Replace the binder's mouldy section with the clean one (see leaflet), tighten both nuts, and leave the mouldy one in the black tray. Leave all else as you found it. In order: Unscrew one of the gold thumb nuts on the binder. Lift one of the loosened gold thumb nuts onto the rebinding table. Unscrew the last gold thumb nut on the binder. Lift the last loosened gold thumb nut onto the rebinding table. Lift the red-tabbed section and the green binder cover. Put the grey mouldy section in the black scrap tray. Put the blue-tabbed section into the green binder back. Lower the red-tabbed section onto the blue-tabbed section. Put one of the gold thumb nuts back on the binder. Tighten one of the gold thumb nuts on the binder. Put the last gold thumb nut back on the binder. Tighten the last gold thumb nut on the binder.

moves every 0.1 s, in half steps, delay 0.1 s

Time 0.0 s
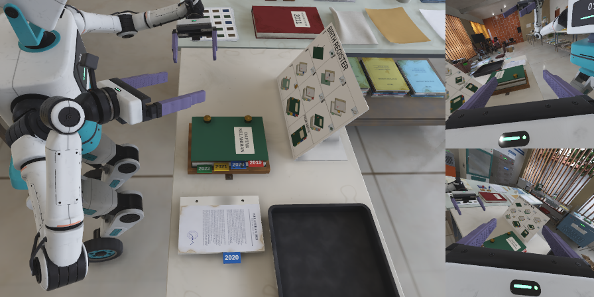C555 R485625382572529563569475432128e429662291 L484675469505516401401510496128e409687533

hold
R500496500 L500496500
R500486500e500486500 L500486500e500486500
R500470500e501472502 L500470500e500470500
R500458500e500458500 L500458500e500458500
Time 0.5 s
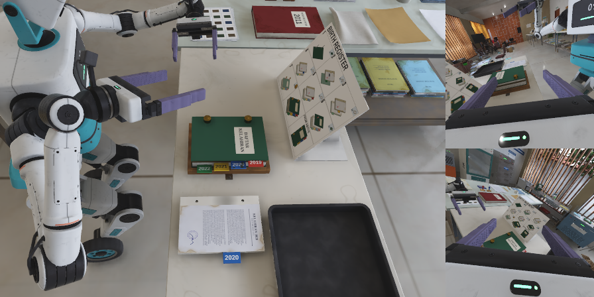C555 R485622382572529563569475432128e429660291 L484673469505516401401510496128e409686533

R500450500e493444495 L500450500e501454502
R500450500e493444495 L500450500e501456502
R500456500e499454498 L500456500e500460500
R500462500e501462502 L500462500e500462500
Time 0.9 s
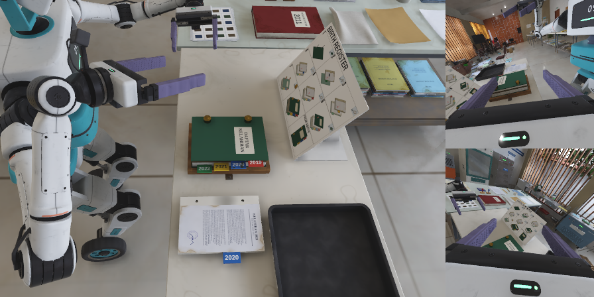C555 R485612382572529563569475432128e428649290 L484662469505516401401510496128e409676533

R500464500e502466503 L500464500e499462498
R500458500e500460500 L500458500e500458500
R500458500e500460500 L500460500e500458500
R500460500e500458500 L500460500e500458500
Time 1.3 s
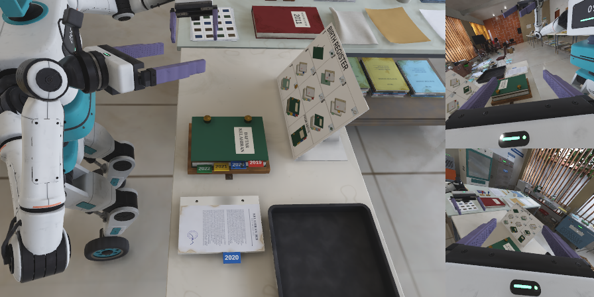C555 R485602382572529563569475432128e428638290 L484652469505516401401510496128e409665533

R500462500e501462502 L500462500e500460500
R500462500e504464502 L500462500e500460500
R498470501e508476507 L500470500e497464500
R498482501e508488507 L500482500e496476498
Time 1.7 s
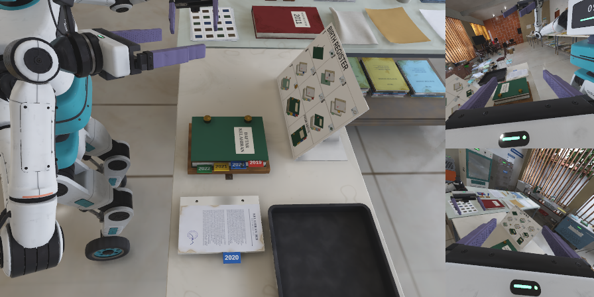C555 R485594382572529563569475432128e428632290 L484645469505516401401510496128e409658533

hold
R502500499
hold
hold
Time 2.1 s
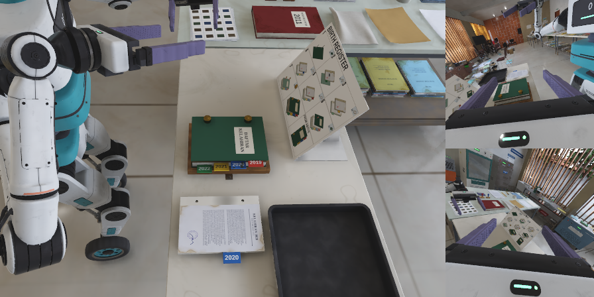C555 R485593382572529563569475432128e429631291 L484644469505516401401510496128e409655533

hold
B500500498
B500500493
B500500486
B500500479
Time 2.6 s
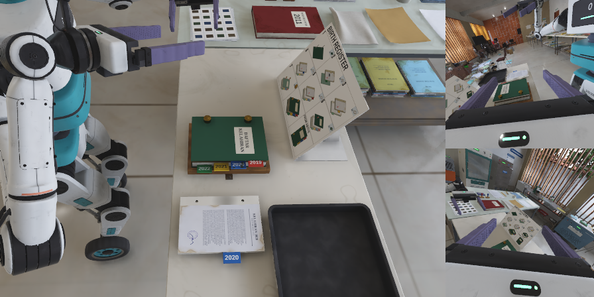C555 R484593381573529562569475432128e428631291 L484644468504516401401510497128e410655532

B500500471
B500500464
B500500457
B500500451
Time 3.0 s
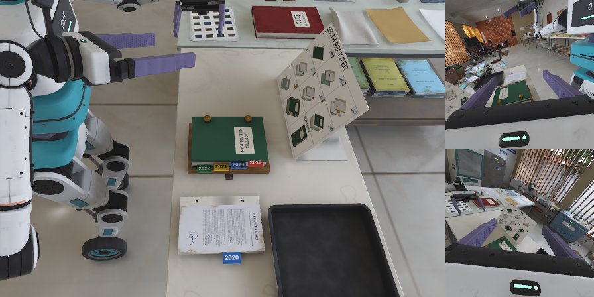C555 R481593372578529556563475426128e417631286 L488644458496516401401510506128e419655529

R499500498 L500500497 B500500445
B500500440
B500500435
B500500431
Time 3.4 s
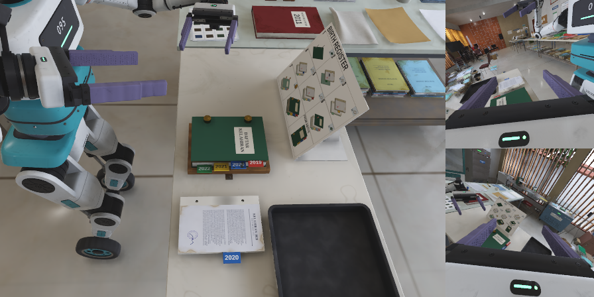C555 R472593354586529542550475417128e396631281 L494644438480516403403510522128e437655519

B500500427
B500500423
R499500498 B500500420
L500500500500500500500 B500500419
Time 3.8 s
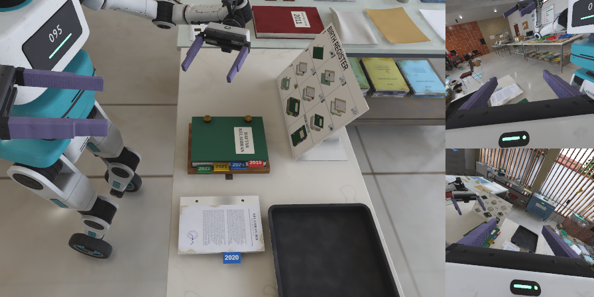C555 R456593334593529522530475408128e365631279 L495644411459516410410510543128e458655502

B500500418
B500500417
B500500416
B500500417
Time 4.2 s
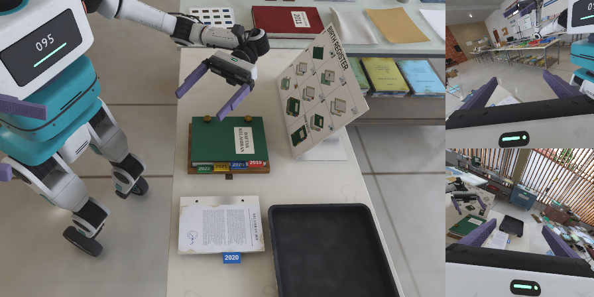C555 R432593315596529499506475403128e331631285 L490644380438516423424510564128e477655477

B500500419
B500500421
B500500424
B500500427
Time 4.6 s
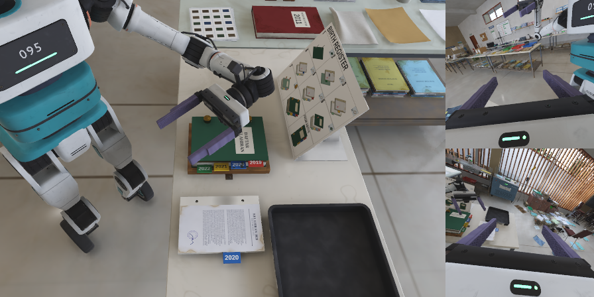C555 R402593302592529472479475405128e293631303 L475644349419516444444510583128e490655443

B500500431
B500500435
B500500440
R502500499 B500500446
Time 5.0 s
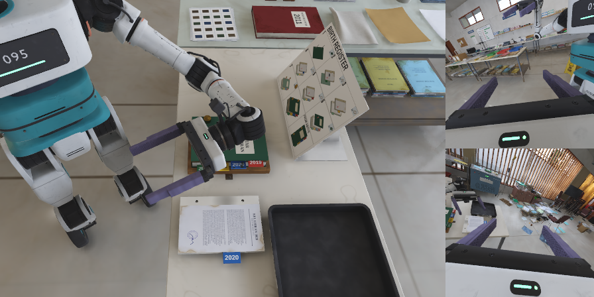C555 R380593299585529456462475411128e277631316 L461644331410516459461510591128e493655424

B500500452
B500500458
B500500465
R501500502 L501500502 B500500472
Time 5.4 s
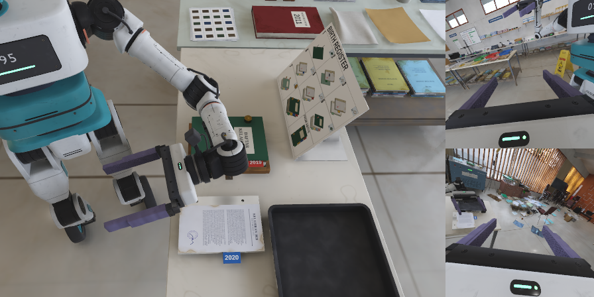C555 R361593298577529443448475418128e260631335 L446644317405516475476510597128e493655402

R503500500 B500500479
B500500487
L503500500 B500500494
B505500499
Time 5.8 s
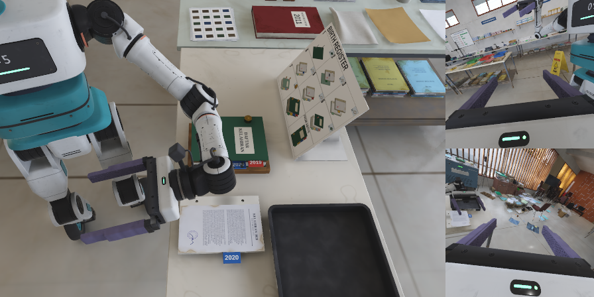C555 R355593299573529439444475421128e257631340 L441644314403516480481510598128e492655398

B517500501
B531500501
B543500502
R503502495 B552500502
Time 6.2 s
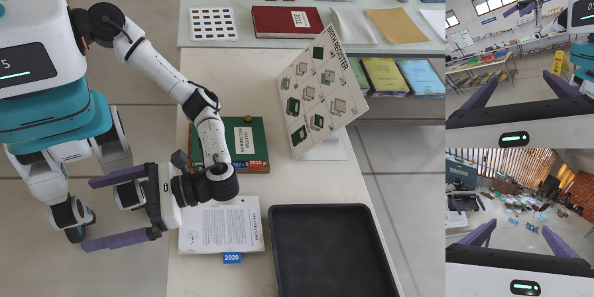C555 R357593294573529438444475421128e259631333 L443643308403516479481510598128e495655391

B559500502
B561500502
B560500503
B555500502
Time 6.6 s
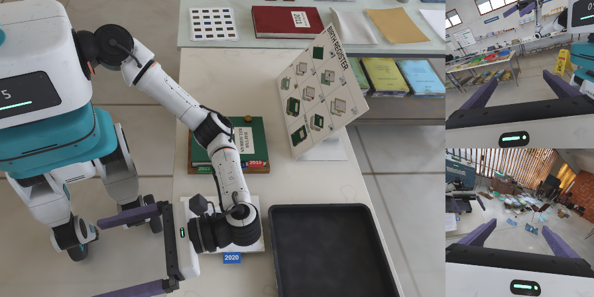C555 R368593270574529439444475421128e269630310 L453644285404516479480510598128e504655369

B548500502
B538500501
B525500501
B511500501
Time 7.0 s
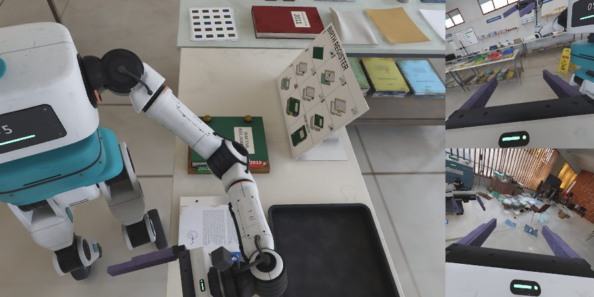C555 R377593249574530440445475420128e278630289 L462644265404516479480509597128e512655350

B502500503
B498500509
B499500517
B500500525
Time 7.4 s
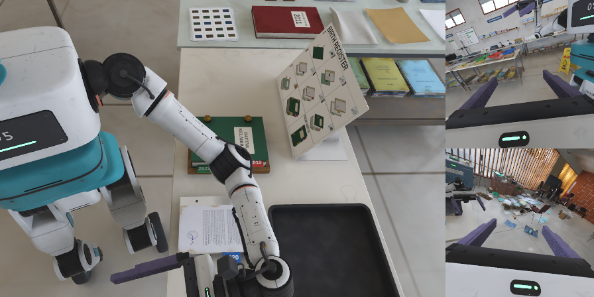C555 R379593247575529440446475420128e280630285 L464643264404516477479510597128e514655349

L503500500 B501500532
B501500539
R501500502 B501500546
B500500552
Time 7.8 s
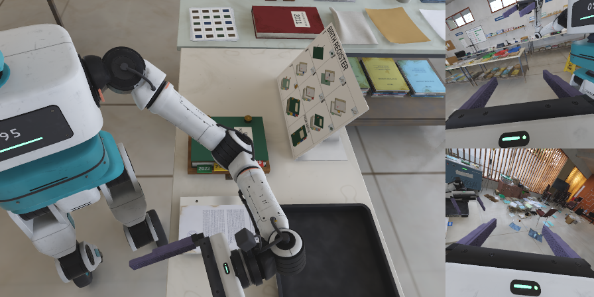C555 R390593247580529448454475415128e288630275 L474644271407516468469510595128e515655361

B500500558
L501500502 B500500563
R502498499 B500500568
B500500572
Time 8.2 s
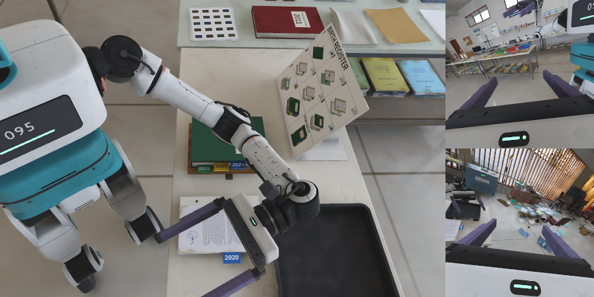C555 R414593249589529465472475407128e310630254 L491644289415516450451510587128e512655388

R501500502 L500500500500498500500 B500500575
B500500578
L498500501500500500500 B500500581
B500500582
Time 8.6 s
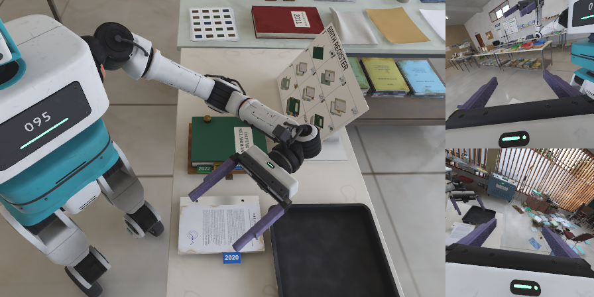C555 R441593257595529486494475403128e339630238 L506644314429516431432510572128e503655417

L500500500 B500500583
B500500583
B500500582
B500500581
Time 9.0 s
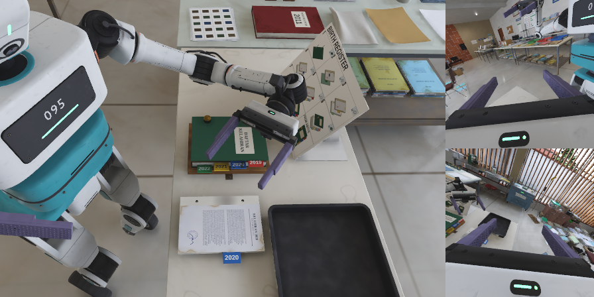C555 R464593270595529507515475404128e364630230 L514644341446516417418510556128e492655437

B500500579
B500500576
B500500572
B500500568
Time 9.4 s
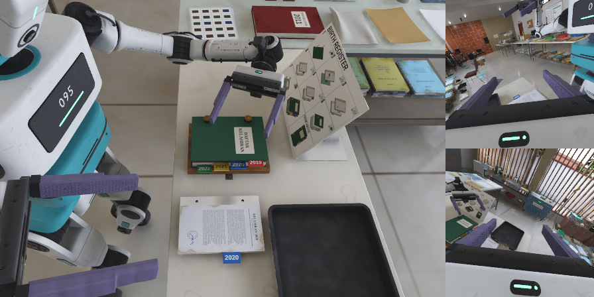C555 R486593293590529533540475412128e405630227 L516644374470516406406510532128e466655462

B500500564
B500500559
B500500553
R499500498 B500500546
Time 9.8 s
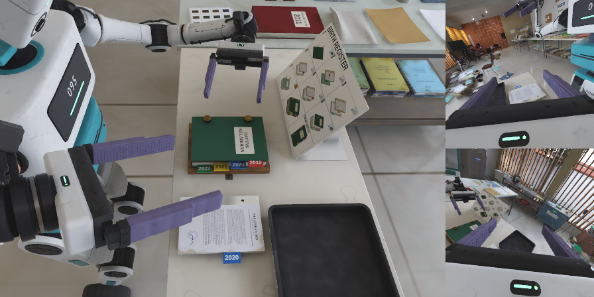C555 R497593309583529547554475420128e424630231 L513644395486516402402510515128e452655472

B500500539
L500500497 B500500532
B500500525
R499500498 B500500518
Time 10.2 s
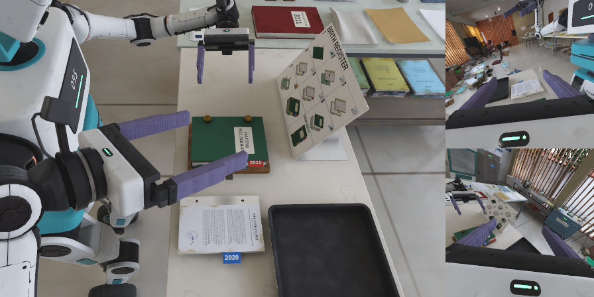C555 R503593323577529557564475427128e441630236 L508644409499516401401510503128e438656478

R499500496 L500500497500502500500 B500500510
R500500497
hold
hold
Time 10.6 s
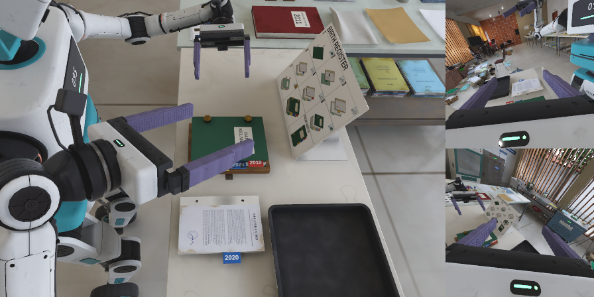C555 R504593326574529560566475430128e446631238 L507644413501516401400510500128e435655480

hold
R517540522491492507460 L510518503516502498460
R533578543481482515460 L519534505531502494460
R538584542480480516460e491454492 L522536506532502493460
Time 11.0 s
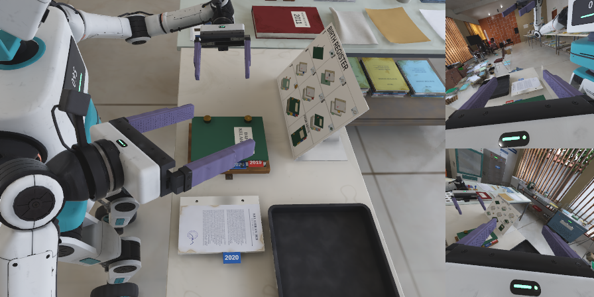C555 R507599329571535561570474434128e444627236 L508646413500524403401511502128e437652480

R531572534483484514460e526484510 L516532505529502495460
R530570535483484514462 L516530505529502495460
R536582543481480515500 L521534507532502495460
R537590547478478517500 L523538507535504493478
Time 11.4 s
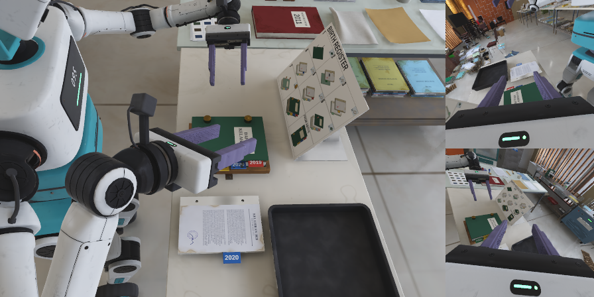C555 R513613336559549564580474445061e450627239 L512652414500542409401514506066e441648479

R537594547478478517500 L523540510538504493500
R537592547478476517500 L523538510538504493500
R539592546478476517500 L523538510536504494500
R539592546481476518500 L521538511536504494500
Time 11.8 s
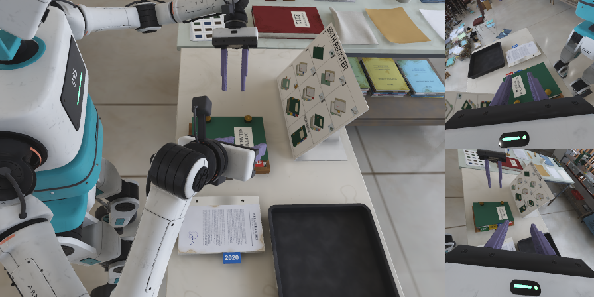C555 R522633347540566563591478465060e466635252 L517661416500565424402516514044e447642477

R537592544482476516500 L521536511538506496500
R538590542482476516500 L524536512538506496500
R539588543484478515500 L524536512538506496500
R539586543485480514500 L524538514539506495500
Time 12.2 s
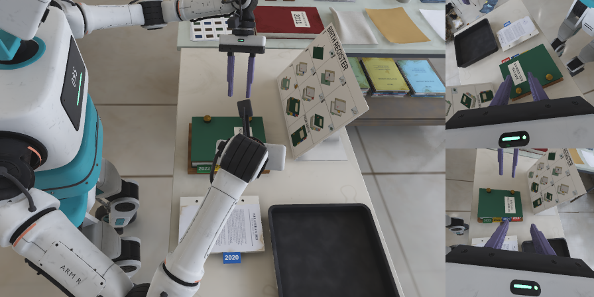C555 R531656358516580558599489488060e480640271 L522670418500585448404514523044e454635471

R534580537487480513500 L524536514539508495500
R527570527489484511500 L524534512538508496500
R514558515493490508500 L525536513537506499500
R505542503498496504500 L525536513537506499500
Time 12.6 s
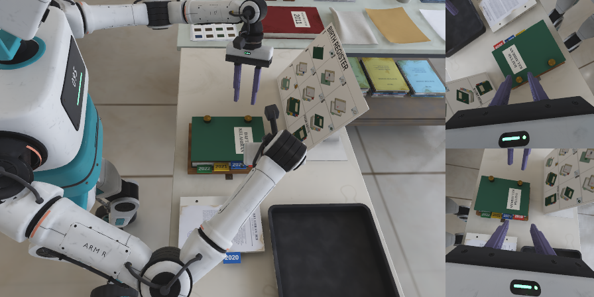C555 R537671365501586551600498502060e485641282 L527677421500596471405509531044e459631466

R502522499498498501500 L521536511533508497500
L517536509526506497500
L509538508519504498500
L504532505512502499500
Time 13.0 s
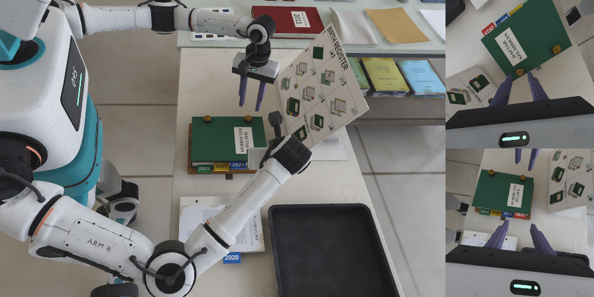C555 R537677365497587550600500505060e486642285 L532685423500600494407502537044e464629457

L501518502
hold
hold
hold
hold
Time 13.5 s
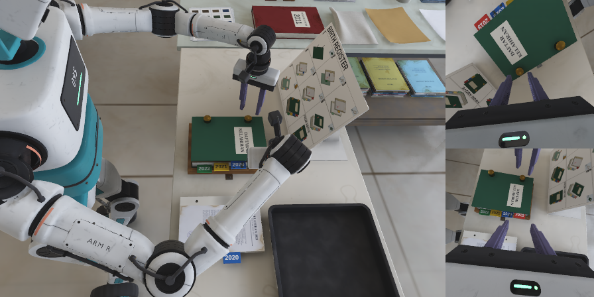C555 R538677365498587550600500505060e486642284 L532690424500600500407500538044e464630456

L499520496501516502500
L499538493501530502500
L499542493500534500500
L500532497499534498500
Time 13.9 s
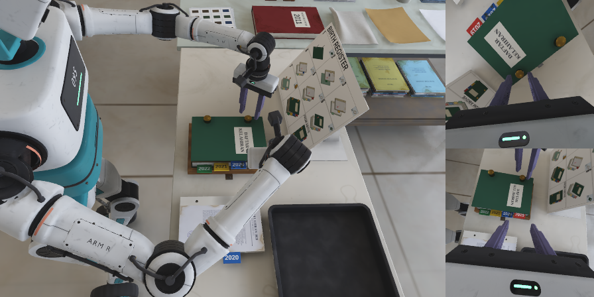C555 R538677365498587550600500505060e485642284 L532695423499600500414500551044e464632454

L500526500500536500500
L500522500500534500500
L499514498500520500500
hold
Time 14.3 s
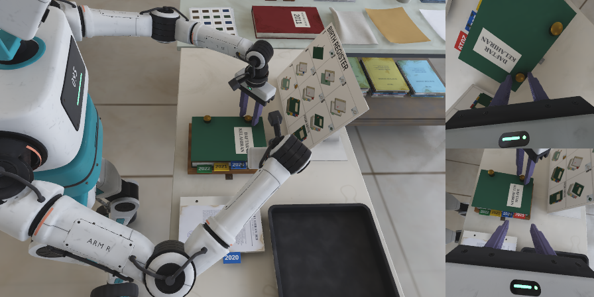C555 R538677365498587550600500505060e485642284 L532701423500600500430500571044e464634454

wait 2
L501500502500500500460
L501500502500500500460
L500500500500500500460
L499500498500500500464
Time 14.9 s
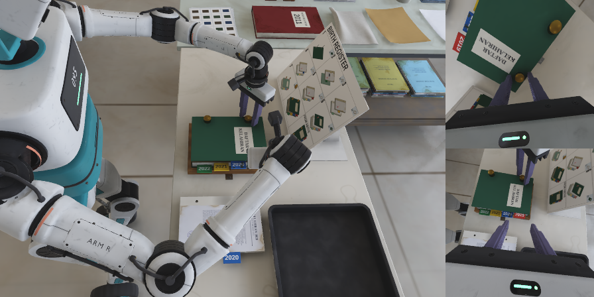C555 R538677365498587550600500505060e485642284 L532701423500600500430500571036e464634454

hold
hold
L500500500500476500500
L500500500500434500500
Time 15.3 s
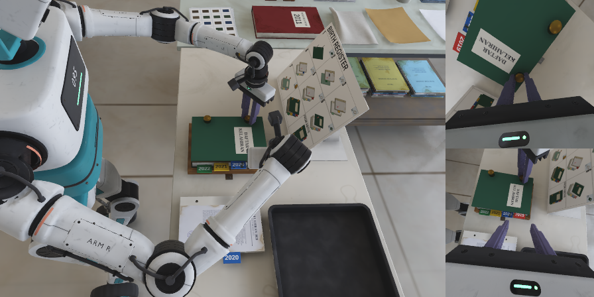C555 R538677365498587550600500505060e486642284 L532701423500600500428500570025e464634454

L500498500500406500500
L500498497500396500500e498514494
L502498499500396500500
L503498498499396498500
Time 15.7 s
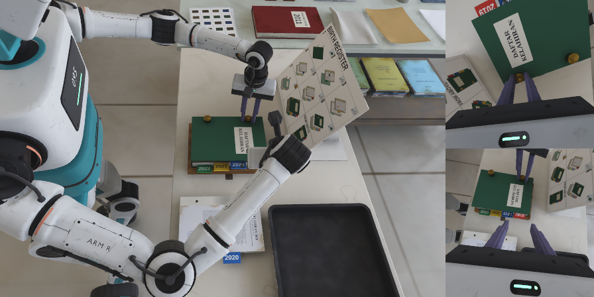C555 R537677365498587550600500505060e486642284 L532701423499600500400499498025e463636454

L503498498499396498500
L503498498500396497500
L504498499500396497500
L506498498500394497500
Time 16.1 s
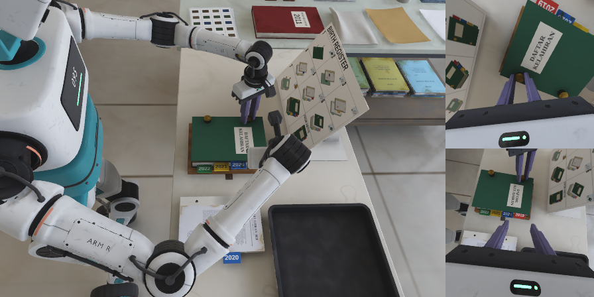C555 R537677365498587550600500505060e486642284 L531701423499600500431499428025e463638453

L506498498500394497500
L506498501500396497500
L506498501500396497500e498516491
L506498501502396499500
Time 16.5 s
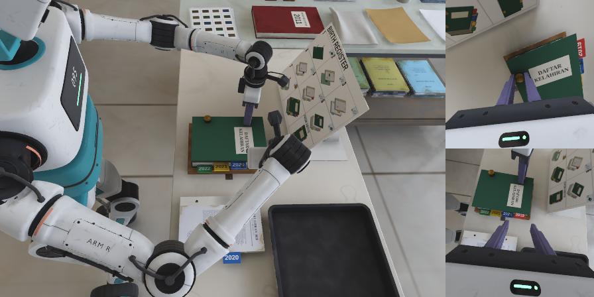C555 R537677365498587550600500505060e486642284 L531701422499600499502499400025e463640452

L507498502502394499500
L507498502503394498500
L505498503503396498500
L507498505503396498500
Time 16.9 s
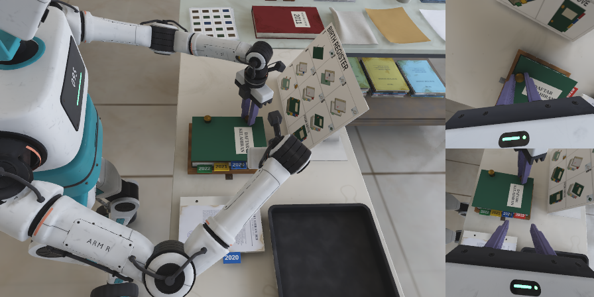C555 R537677365498587550600500505060e485642284 L531701422499600499573500431025e463643450

L505498506502394499500
L505498506502394499500
L504498505502396499500
L502498506502396499500e497516487
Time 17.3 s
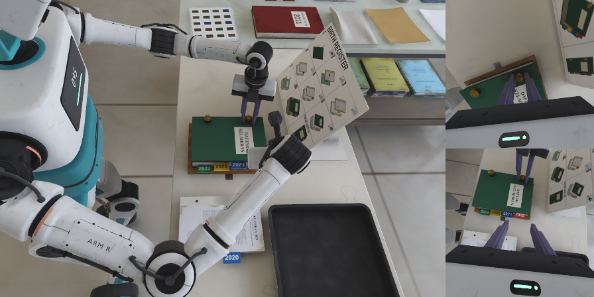C555 R538677365498587550600500505060e485642284 L532701422499600499600501493025e463644449

L502498506502394499500
L502498506502394499500
L499498506502418499510
L499498506503460500508
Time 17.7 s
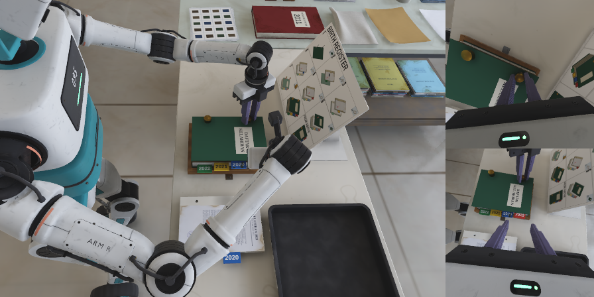C555 R538677365498587550600500505060e486642284 L532701422500600499576501565025e462647446

hold
hold
hold
hold
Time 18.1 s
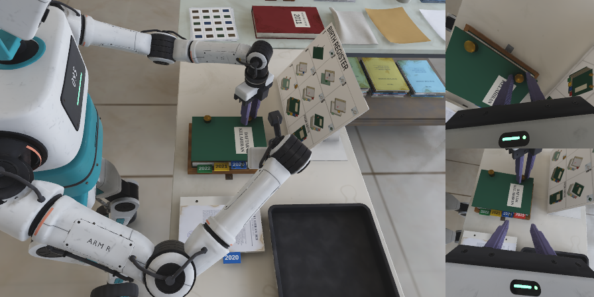C555 R538677365498587550600500505060e486642284 L532700423500600500569500572033e462647445

hold
hold
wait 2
L500500500500546500500
L500500500500592500500
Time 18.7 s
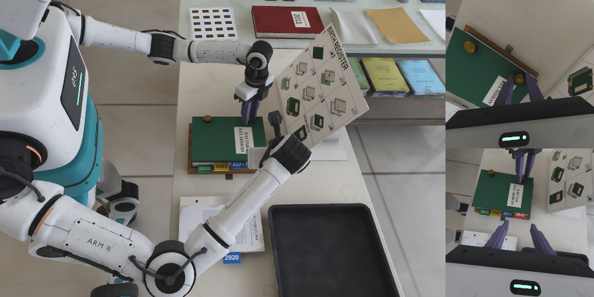C555 R538677365498587550600500505060e485642284 L532700423500600500573500569033e462647445

L500500500500606500500
L502500499500608500500
L500500500500608500500
L500500500498608501500
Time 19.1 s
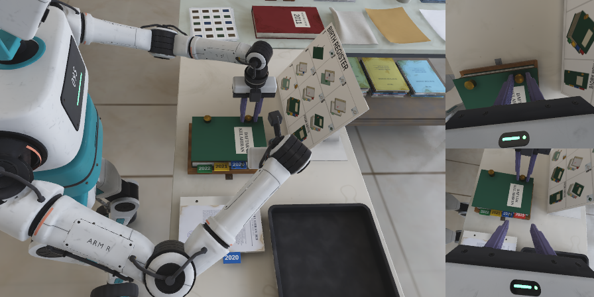C555 R538677365498587550600500505060e485642284 L532700423500600500600500495033e462645448

L500500500498608501500e502492506
L500500500500608500500
L500500500500608500500
L500498500500608500500
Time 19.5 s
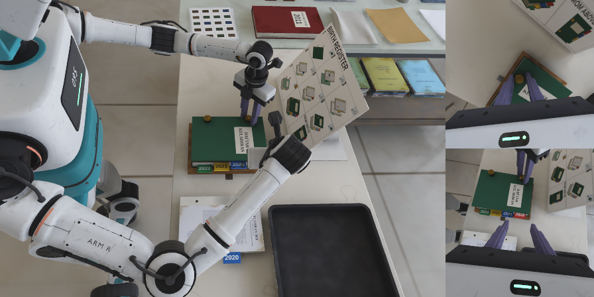C555 R538677365498587550600500505060e486642284 L532700423500600500565500424033e463643450

L500500500500608500500
L500500500500608500500
L500500500500608500500
L500500500500608500500
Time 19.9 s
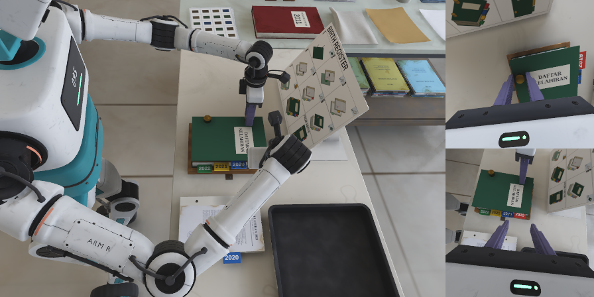C555 R538677365498587550600500505060e486642284 L532700423500600500479500402033e463639452

L500500500500608500500e502494503
L500498500500608500500
L500500500501608502500
L500500500501608502500
